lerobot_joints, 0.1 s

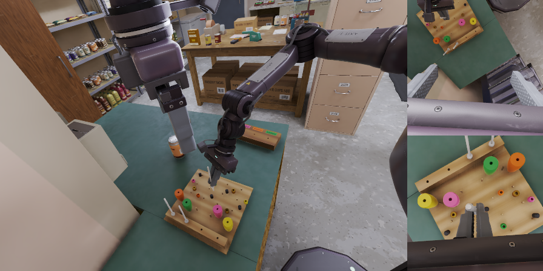R joints 87 39 -106 97 -42 -4 -92, 547 -57 139, 27 41 -87, 84 -54 0, 4. L joints 159 1 -146 82 -53 75 -155, 504 86 513, 0 0 -100, -71 71 0, 110. Torso joints 833. Base. Camera 348 277 677, 38 -66 -64, -91 -37 -17
{"right_j1.pos": 87.2, "right_j2.pos": 39.0, "right_j3.pos": -106.4, "right_j4.pos": 97.3, "right_j5.pos": -42.5, "right_j6.pos": -4.5, "right_j7.pos": -91.6, "right_grip.pos": 3, "left_j1.pos": 159.4, "left_j2.pos": 0.8, "left_j3.pos": -146.2, "left_j4.pos": 82.2, "left_j5.pos": -52.6, "left_j6.pos": 75.0, "left_j7.pos": -154.7, "left_grip.pos": 100, "t1.pos": 832.7, "forward.pos": 0.0, "left.pos": 0.0, "turn_left.pos": 0.0}

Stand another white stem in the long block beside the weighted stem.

{"right_j1.pos": 88.4, "right_j2.pos": 47.1, "right_j3.pos": -108.9, "right_j4.pos": 99.5, "right_j5.pos": -40.8, "right_j6.pos": -1.4, "right_j7.pos": -96.7, "right_grip.pos": 0, "left_j1.pos": 159.5, "left_j2.pos": 0.7, "left_j3.pos": -146.3, "left_j4.pos": 82.2, "left_j5.pos": -52.6, "left_j6.pos": 75.1, "left_j7.pos": -154.7, "left_grip.pos": 100, "t1.pos": 832.2, "forward.pos": 0.0, "left.pos": 0.0, "turn_left.pos": 0.0}
